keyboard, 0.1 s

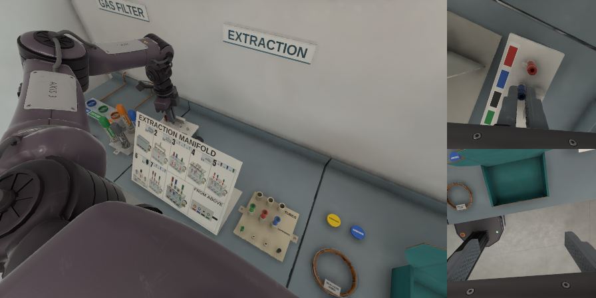R 568 250 -117, 0 100 0, 81 0 -59, 110. L -215 561 603, 0 100 0, 20 0 98, 10. Base. Head 36 52. Camera 727, 0 79 62, 100 0 0

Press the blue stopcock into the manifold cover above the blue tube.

R> a1 L> z10
